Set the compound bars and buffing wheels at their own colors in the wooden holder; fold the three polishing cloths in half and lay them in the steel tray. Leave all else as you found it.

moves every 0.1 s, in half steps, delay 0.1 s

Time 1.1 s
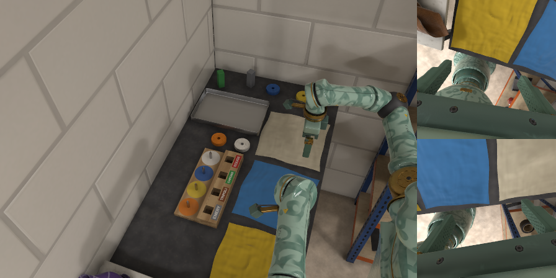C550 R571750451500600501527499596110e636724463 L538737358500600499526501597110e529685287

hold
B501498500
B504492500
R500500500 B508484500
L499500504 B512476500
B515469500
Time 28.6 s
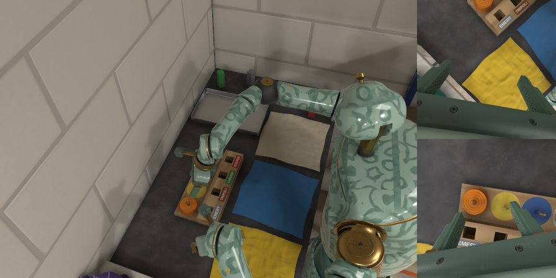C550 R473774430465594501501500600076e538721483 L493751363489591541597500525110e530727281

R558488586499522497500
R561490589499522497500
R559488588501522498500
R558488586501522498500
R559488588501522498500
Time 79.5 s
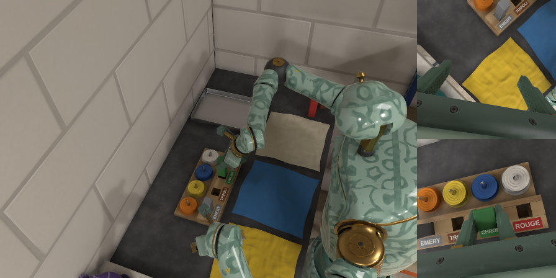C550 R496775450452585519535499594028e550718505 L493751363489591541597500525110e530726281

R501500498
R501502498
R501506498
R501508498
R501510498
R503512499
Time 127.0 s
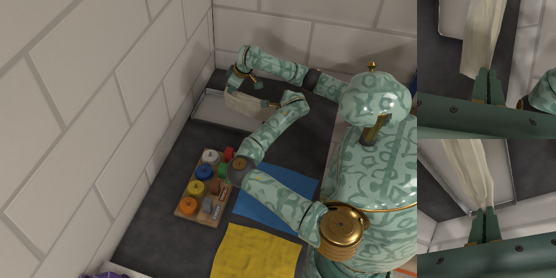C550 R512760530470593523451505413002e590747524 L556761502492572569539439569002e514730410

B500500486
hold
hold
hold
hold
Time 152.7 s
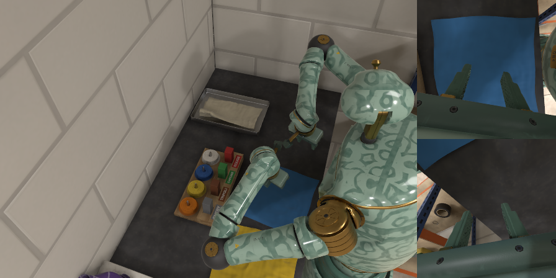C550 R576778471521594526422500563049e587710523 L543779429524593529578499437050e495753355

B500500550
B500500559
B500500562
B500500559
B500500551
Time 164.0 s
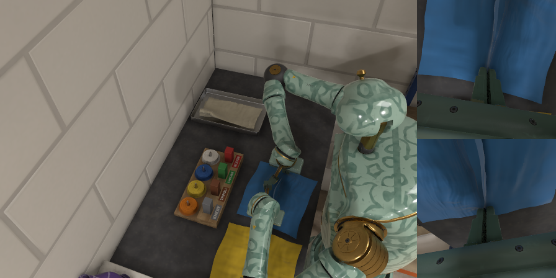C550 R558796455514594531409500540003e550723507 L537797406515593534591500459002e519765319

R498452503 L499450502
R496446502e508458506 L498446503
R496444502 L498444503
R498444503 L499444502e477462513
R498444503 L497442501
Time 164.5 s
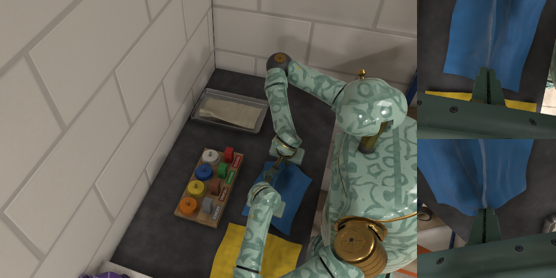C550 R557782455514594531409500540002e553711508 L536782406515593534591500460002e512755322

R496444502 L496444502
R496446502 L498446503
R498452503 L499450504
R496458502 L499458502
R497466501 L499466502
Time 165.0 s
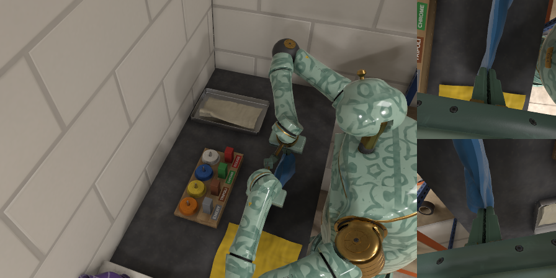C550 R556767456514594531408500540002e557699509 L535768407515593534592500460002e507743324

R499474502 L499474502
R499482502 L500480500
R500490500 L500490500
L500496500
hold
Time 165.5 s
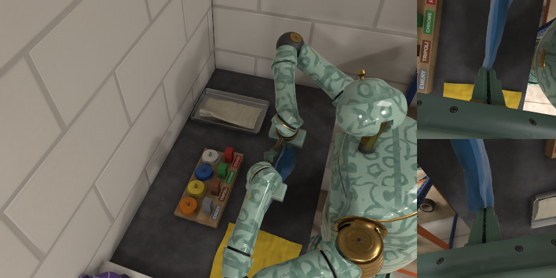C550 R555762456514594531409500540002e559696509 L534763408515593534592500460002e506739325

hold
hold
hold
R499498502 L502500501
R494498513500496500500 L502500508499496497500
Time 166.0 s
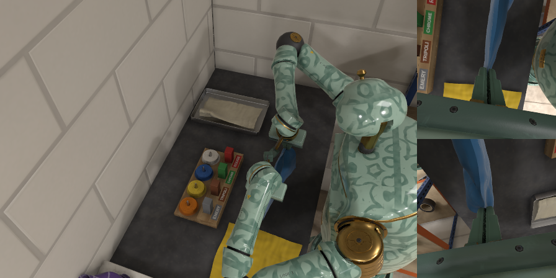C550 R555762456514594531408500540002e559695509 L534763408515593534592500460002e506739325

R485498526500488500500e512516522 L502498518499488497500e496502521
R476500539500482500500 L506498528499482497500
R469498547502480501500 L507498536499480494500
R463496555502476501500 L509496544499476494500
R460496560502470501500 L510496550500472493500
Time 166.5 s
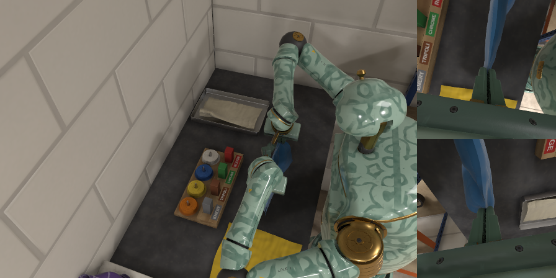C550 R549762466510594533404500527002e565701517 L535763415513593535596496473002e504737334

R458498563501468503500 L511496553500470493500
R455498561499470502500 L510496554500470493500
R454496558500470500500 L511496555500470493500e498490557
R455496557502470501500 L510496557500470493500e502492559
R456496555501468503500e531528523 L512496558500470493500
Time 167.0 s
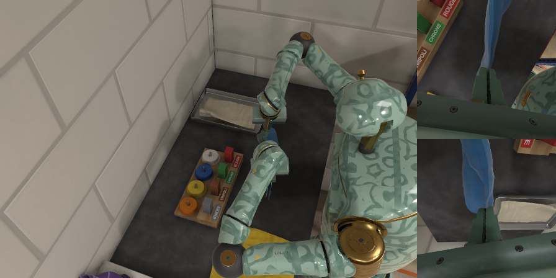C550 R539761481502594534400501502002e573708525 L537762428509592537600491498002e503734346

R455496554501468503500 L511496560503470492500
R455496549501470503500 L509496559503470492500
R456498545502470501500 L507496558503470492500
R454498537502470501500 L506496552504470491500
R452496528501470503500 L503498545504472491500
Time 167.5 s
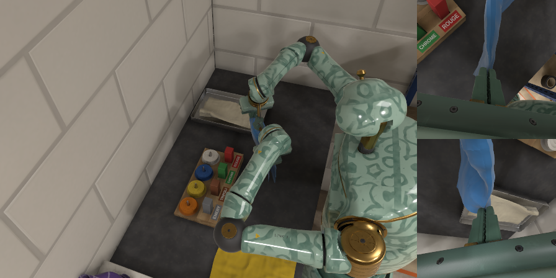C550 R526761496491594533404501472002e579718530 L540761446504591540594483528002e505729363

R452496518502470501500 L502498537505472489500
R453498510502472501500 L501498532506472487500e507508519
R453500502502472501500 L498498528508472488500e506512513
R454500501502472501500 L497498527508472488500e506510513
R455498499502472501500 L496498528508472488500
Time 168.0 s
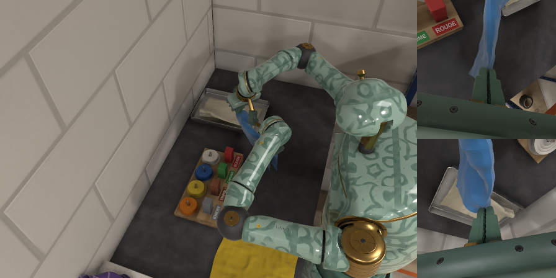C550 R514760501484594531413502450002e577723529 L540761454503589545583473549002e506730368

R456498497502472501500 L496498528508472488500
R456498497502472501500 L493498529509474489500
R457498496502472501500 L492498531511474491500
R457498496502472501500 L493498532511472491500
R460498495502472501500 L493498532511472491500
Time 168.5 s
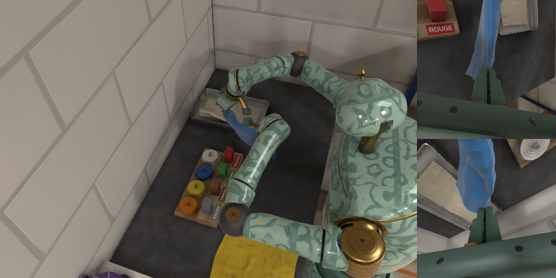C550 R502760500477593527429503429002e571729526 L538761462499585552565461565002e508732371

R462498496502472501500 L491498532511472491500
R461498493502472501500e479528481 L490498534513472492500
R461498493502472501500 L488498536513472492500
R464498493503472502500 L487498534512474493500
R467498492503474502500 L488498533513476494500
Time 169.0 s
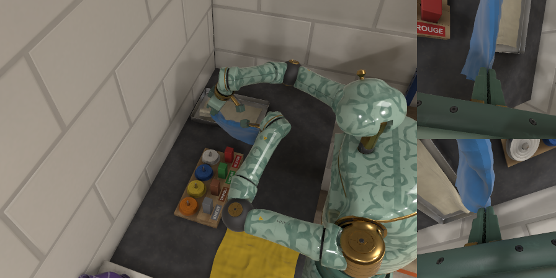C550 R491760499471593521450504413002e565736521 L535761472491580559542449575002e510734376

R471498493502476501500 L489498531512476496500
R476498493502480501500 L490500527509478497500
R480498494501482503500 L491498521509484497500
R486498496501486503500 L494498516507488497500
R491498496502492501500 L495498511506490499500
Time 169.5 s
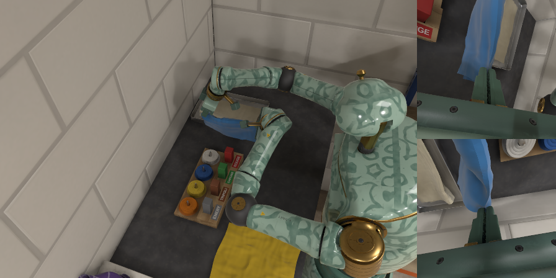C550 R483760498466593515471505405002e561739517 L531761480481574565524440576002e513736381

R497498498500496500500 L497498508
hold
R501498498
hold
hold
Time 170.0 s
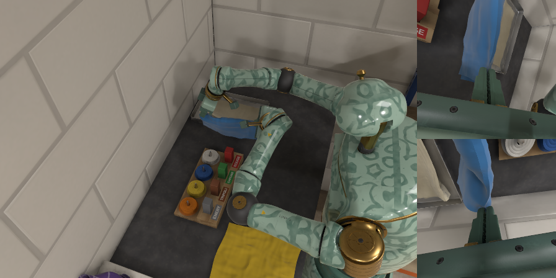C550 R482760497465593515473505404002e560739516 L531761482479573565521438576002e513737382

hold
hold
hold
hold
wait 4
B500500497
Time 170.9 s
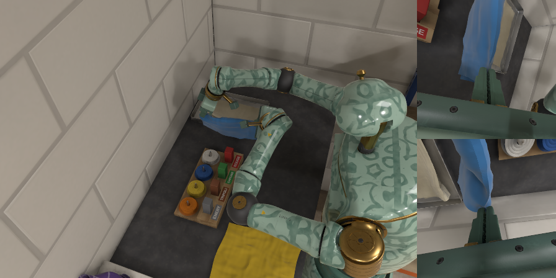C550 R482760497465593515473505404002e560739516 L531761482479573565521438576002e513737382

B500500486
B500500469
B500500453
B500500442
B500500437
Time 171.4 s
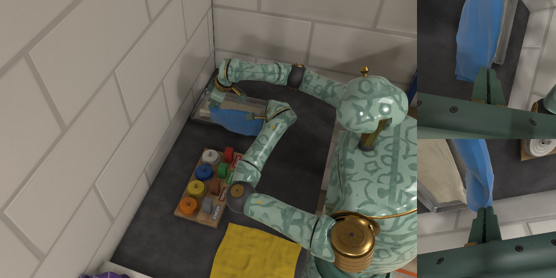C550 R493760511467593518463505407002e571739521 L540761491486573567529438573002e512737391

B500500439
B500500448
B500500462
B500500479
hold
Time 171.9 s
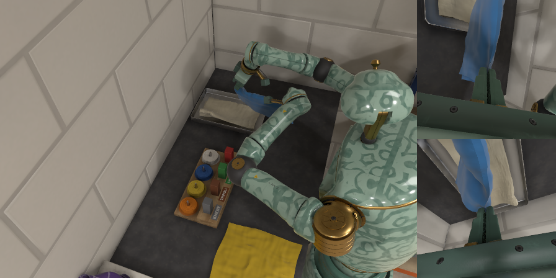C550 R518760533471593524447505416002e597739528 L560761504499573568542439567002e514736413

hold
hold
hold
hold
hold
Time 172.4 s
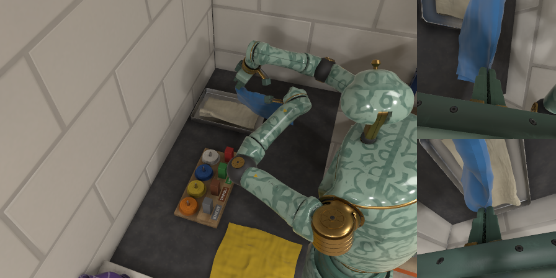C550 R518760534471593524446505416002e599739529 L560761504499573568543438566002e514737414

hold
hold
hold
hold
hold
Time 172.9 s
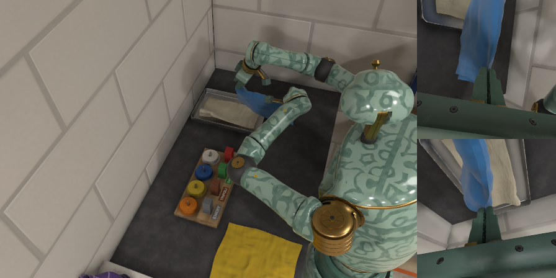C550 R518760534471593524446505416002e599739529 L560761504499573568543438566002e514737414

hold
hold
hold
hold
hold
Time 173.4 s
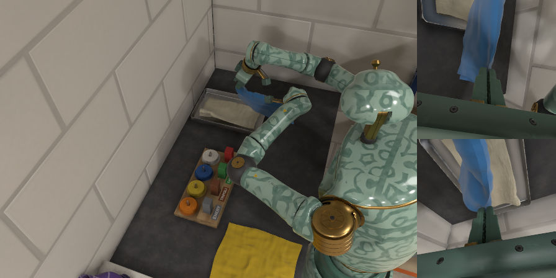C550 R518760534471593524446505416002e599739529 L560761504499573568543438566002e514737414

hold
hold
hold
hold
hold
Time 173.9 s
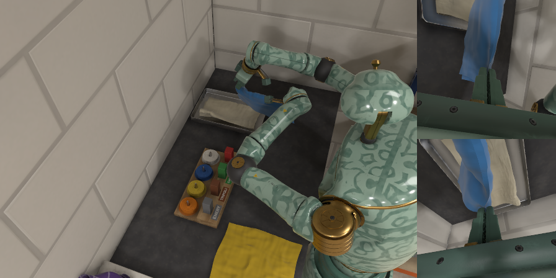C550 R518760534471593524446505416002e599739529 L560761504499573568543438566002e514737414

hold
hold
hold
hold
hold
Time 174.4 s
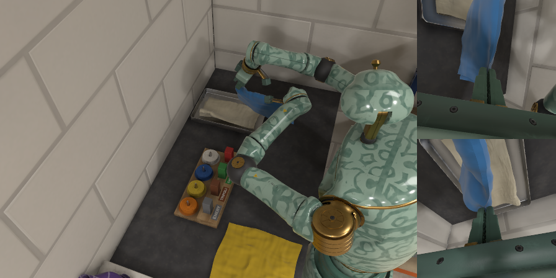C550 R518760534471593524446505416002e599739529 L560761504499573568543438566002e514737414

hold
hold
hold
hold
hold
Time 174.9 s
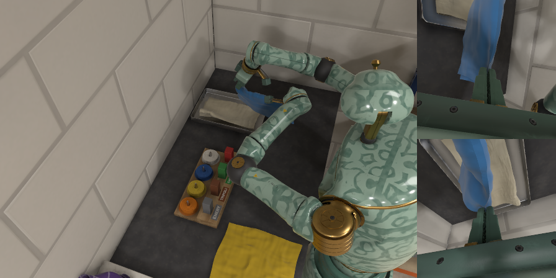C550 R518760534471593524446505416002e599739529 L560761504499573568543438566002e514737414

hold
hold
Re506486506
Re512470511
R501498498e514462512
Re512462511
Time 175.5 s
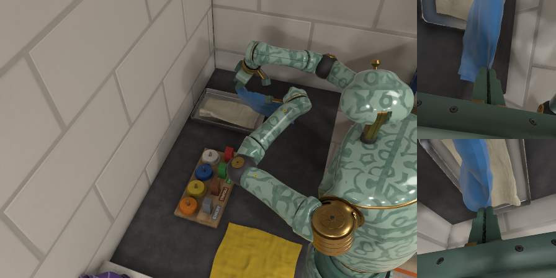C550 R518760534471593524446505416002e601734530 L560761504499573568543438566002e514736414

R496500502500498500500 L497500505501500498500
R491498511503498499500e496488499 L491498513504498498500
R482498517504496498500 L486498522505496496500
R477498521506496499500 L483498529508496496500
R472498524507494500500 L478500536510494492500
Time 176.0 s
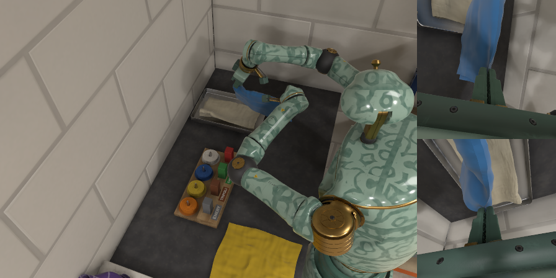C550 R514760537472592526448508415002e598731530 L557761509499571571539435565002e515738414

R467498531508492498500 L475500541512494493500
R465498534508492498500 L473498544512494493500
R463498533508492498500 L472498546513492492500
R465498532510492499500 L472498546514492493500
R466498533510492499500 L473498544514492493500
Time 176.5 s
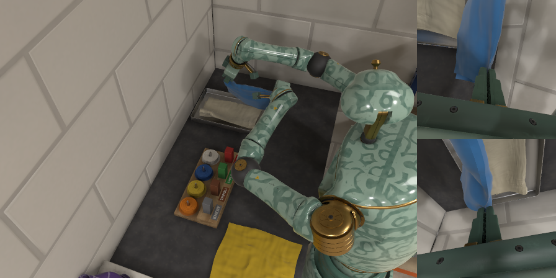C550 R505760546472591530455515412002e590730525 L550761521499563578530426560002e518742416

R465498534510492499500 L471498543514492493500
R463498533510490499500 L472498546513492494500
R463496533510490499500 L472498546513494494500
R463496533510492499500 L472498546513494494500
R470504528508494498500 L476504539512494493500
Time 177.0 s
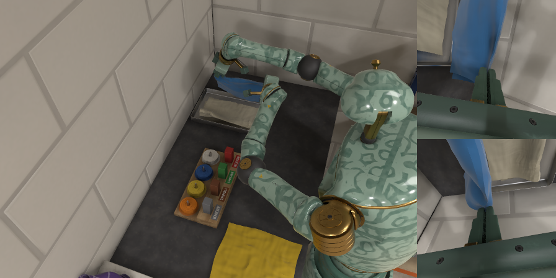C550 R496760554471590534462522410002e582728519 L543761533498555584523419554002e522744419

R477514521507494500500 L482514531511494495500
R485528512507496500500 L487526516e508510503
R493538500 L494538501e501514496
R493540486503500499500 L494540487497500501500e493520488
R491536474506500499500 L491536474494500501500e485522483
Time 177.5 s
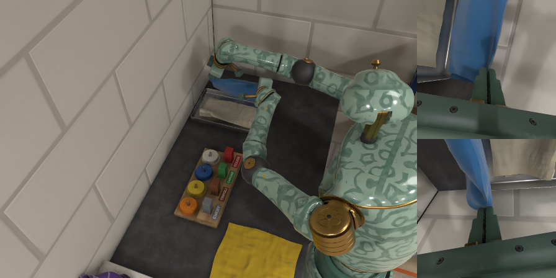C550 R491768557471588537465527410002e575729513 L539769537496551586519416550002e525748419

R489534466509500497500 L489534466493500503500e478520478
R488530463511500495500 L487532465492500504500
R489532462511498495500 L487532465491500503500
R488532463512498496500 L487532465489500502500
R488532463512500496500 L487532465488500504500
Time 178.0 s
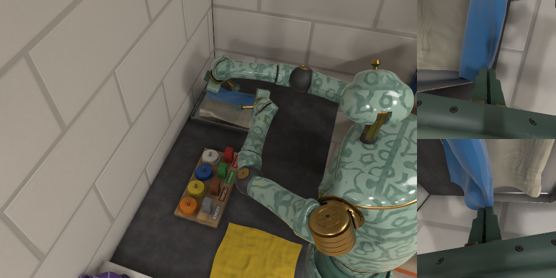C550 R488778548474585546467537413002e574735510 L535779528495557582522421557002e519752413

R488532463513500494500 L488532463489500505500
R487532465513500494500 L487532465489500505500
R489532466515500496500 L489532469488500504500
R491532470515500496500 L492530473488500504500
R492530473515500496500 L493530474487500506500e491498492
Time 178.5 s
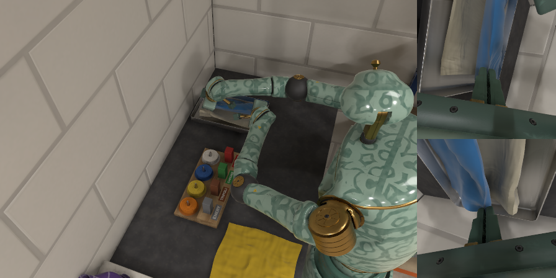C550 R485787539478579556469549419002e569740503 L532787519492565575525428565002e516755408

R493528478513500494500e481504468 L491530477488500504500e493496496
R493524481511500495500e482504469 L493524481489500502500
R494516487509500497500e488508475 L496518485491500503500
R498514489507500497500e492510480 L498514489493500503500
R500506493504500498500 L499508494496498502500
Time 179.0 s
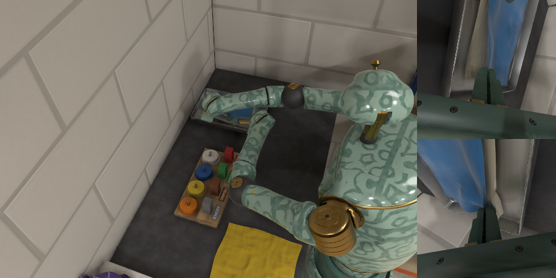C550 R483793535480575564471558424002e565742497 L530794515490571569527435571002e515755407

R501500496503500499500 L499502497
hold
hold
hold
hold
Le507516497
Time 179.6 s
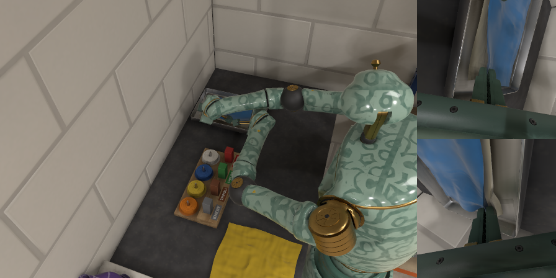C550 R483793534481574565471559424002e565742495 L530794514489572568527436572002e515755407

L500498500e515528496
R500498500 Le517530497
R497498498 L497498498
R495500497 L493498496
R492498497 L491498496
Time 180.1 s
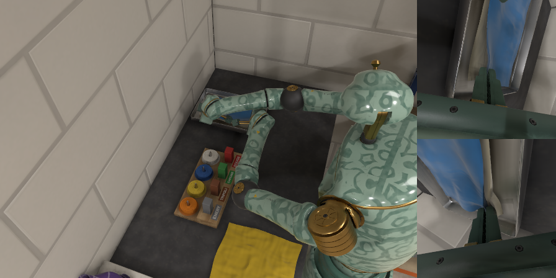C550 R482793534481574565471559424002e564742494 L529794514489572568527436572002e517760407

R491498496 L492500497
R492498497 L494500498
R495498497 L497500498
R498498499
hold
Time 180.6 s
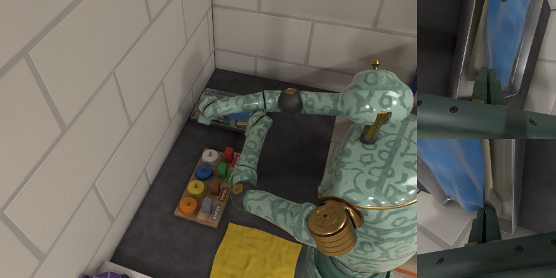C550 R480793534481574565471559424002e562741490 L528794514489572569527436572002e516760406

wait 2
L500498500
Le518524498
Le540550498
L499500497e553558499
L497500498e559554501
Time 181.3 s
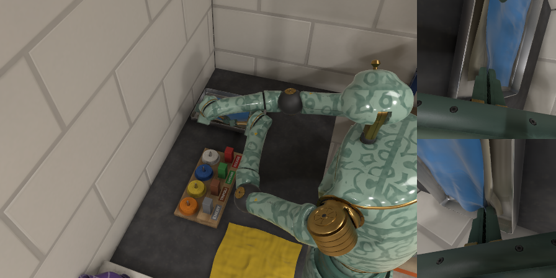C550 R480793533481574565471559424002e562741489 L528794514490572568527436572002e523768406

Le564548504
Le567540508
R502498501500500500515 L500500500500498500515e570534510
Le549520509
L501498498
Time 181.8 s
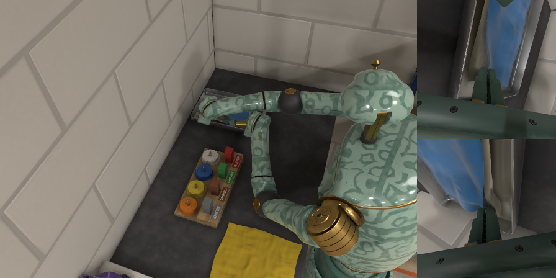C550 R480793534481574565471559424017e562741490 L528794514490572569527436572017e540778408

hold
L500496500
L500496500
hold
hold
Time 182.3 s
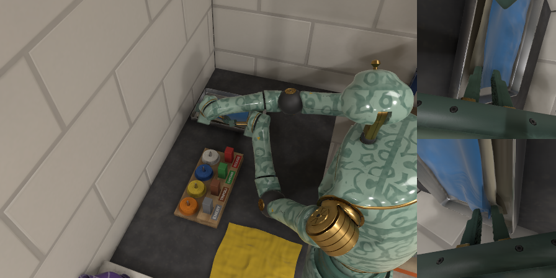C550 R480793534481574565471559424017e562741490 L527794513490572568527436572017e540778408

R499498497 L501498498
R503490492 L502494497e489496495
R505480489 L503488492e481496492
R507470486 L503480488e481496492
R508466481497500501503 L503476485e481498492
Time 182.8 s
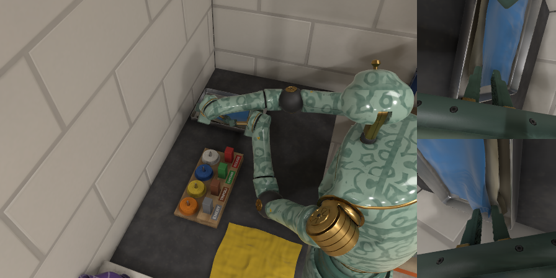C550 R481791532481574565471559424017e563741492 L528792512490572569527436572017e538777407

R508464481493500503500 L504472483499500502500e477492492
R511468483489500505505 L507470483499500502505e474488495
R512470489486500507500 L508468484496500502500e483488501
R511472491483500508504 L512470486493502503505
R511470491483500508500 L515470488492502502500
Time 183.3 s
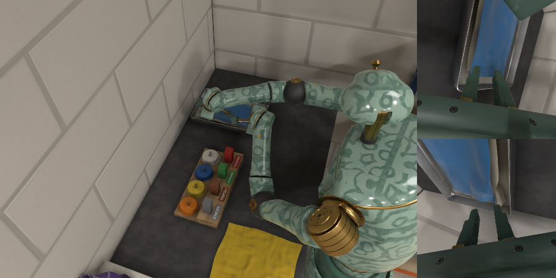C550 R483781527476579556469549418029e568739502 L529784508488574567528438573027e532775406

R511472491481500507505 L517468489492500502506e493480514
R511472491480500508500 L516468487491500503500e481470514
R511472491482498509504 L513470487491500503504e477468513
R511474491483498508500 L515472488491500503500e486472514
R508478491484500506503 L516474491491500503504e488474514
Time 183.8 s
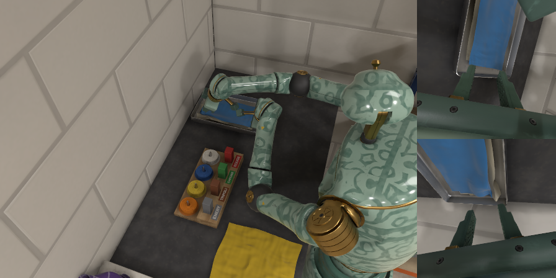C550 R486775525470585543467533412038e573738509 L533776505486578561529444578037e529770409

R507478493487500506500 L513476492493500503500e487474513
R507482493489500505500 L508480491494500501500e487476508
R506486494491500503500 L507486493494500501500
R505490496493500503500 L506490494
L504494498
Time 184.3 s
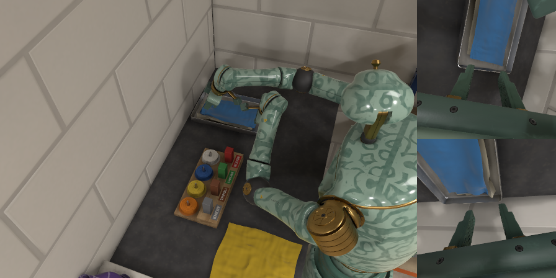C550 R488770523466588533465521409041e576737513 L535771503485581556531450581041e527763412

hold
hold
hold
hold
L503498499e469474496
Le443444491
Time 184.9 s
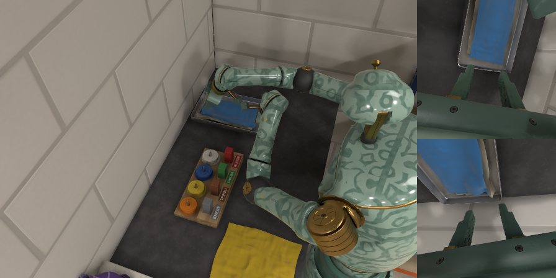C550 R488770523466588533465521409041e576737513 L536771503485581556530450581041e524761412

L501498498e437430490
L503498499500502500500e446424491
Le454420493
R501498498 L503498499e461414493
Le472414496
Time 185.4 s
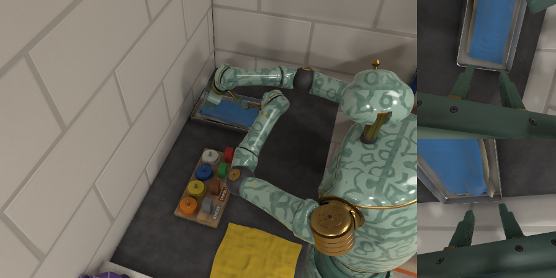C550 R488770523466588533465521409041e576737513 L536771503484581556531450581041e513745410

Le481412497
Le489434498
hold
hold
R505498496497506501500 L503498485496508499500
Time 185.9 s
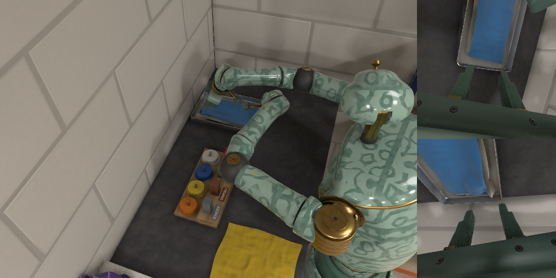C550 R487770523466588533465521409041e576737513 L535771503484581556531450581041e508728409

R513496492497512501500 L507498468494514501503
R521496487498518499500 L508496455494520501500
R529496486497522498500 L508494448492524502500
R534494482494528498500 L509494439489528502500
R538494479494532498503 L511496433488532504500
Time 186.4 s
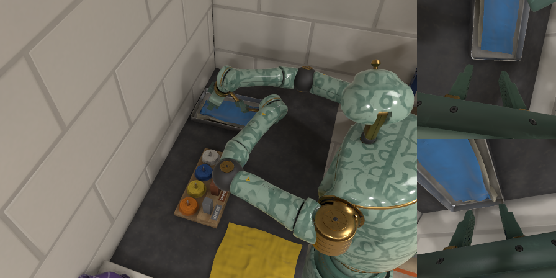C550 R492769521471589535452518414041e577737514 L537770493493584553544455578044e503727403

R542494477494532498500 L508496431489534505500
R544496477494532498500 L505494431489534505500
R545496475494534498500 L505494431488534507500
R547494473493534500500 L504494433488534507500
R547494473494532501500 L501496433488534507500
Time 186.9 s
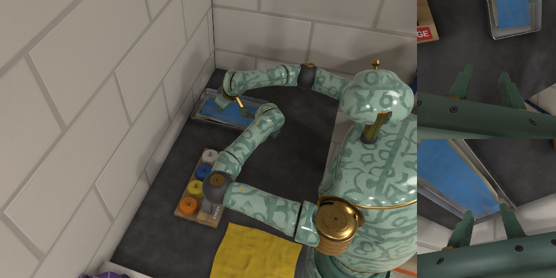C550 R505768513483591538426513434044e580734517 L539769473505590544570465562044e495725389

R548496472496532499500 L501496433490534508500
R550494471494534498500 L502496436490534508500
R553494468493534500500 L500494438489532509500
R553494468494532501500 L498494441491532511500
R552496465494532501503 L497496440492534509503
